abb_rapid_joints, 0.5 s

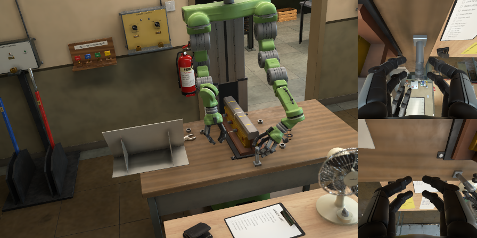R joints 9 -21 71 63 45 -121 -57, 530 -252 155, 26 2 -97, -1 100 1, 20, tips 18 -18 146, 18 18 147, -18 18 146, -18 -18 146. L joints -7 22 40 17 77 -96 -156, 592 -48 87, -4 -73 -68, 100 -5 -1, 46, tips 18 31 147, 18 -31 147, -18 -31 147, -18 31 147. Torso joints 765. Base. Camera 1933 -592 1099, -87 10 -48, 18 98 -12
T_ROB_R: MoveAbsJ [8.7,-21.5,71.3,63.0,44.6,-121.0,-57.1], vmax, fine, tool0;
T_ROB_R: g_MoveTo 20.4;
T_ROB_R: Set_thumb [18.5,-18.3,146.4];
T_ROB_R: Set_index [18.4,18.2,146.7];
T_ROB_R: Set_middle [-18.4,17.9,146.5];
T_ROB_R: Set_ring [-18.4,-17.9,146.4];
T_ROB_L: MoveAbsJ [-6.8,22.2,40.5,16.9,77.0,-96.0,-155.6], vmax, fine, tool0;
T_ROB_L: g_MoveTo 46.0;
T_ROB_L: Set_thumb [18.4,31.1,146.8];
T_ROB_L: Set_index [18.4,-30.9,146.8];
T_ROB_L: Set_middle [-18.4,-30.5,146.7];
T_ROB_L: Set_ring [-18.4,30.6,146.6];
Set_torso [765.3];
Set_base [0.0,0.0,0.0];

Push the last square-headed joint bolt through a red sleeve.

T_ROB_R: MoveAbsJ [9.2,-21.1,71.0,62.8,43.7,-120.6,-56.6], vmax, fine, tool0;
T_ROB_R: Set_middle [-18.4,17.9,146.6];
T_ROB_R: Set_ring [-18.4,-17.2,146.7];
T_ROB_L: MoveAbsJ [-7.4,24.6,35.6,16.7,76.2,-92.5,-158.8], vmax, fine, tool0;
T_ROB_L: g_MoveTo 45.9;
T_ROB_L: Set_thumb [18.4,31.3,146.8];
T_ROB_L: Set_index [18.4,-30.6,146.9];
T_ROB_L: Set_middle [-18.4,-30.6,146.6];
T_ROB_L: Set_ring [-18.4,31.1,146.6];
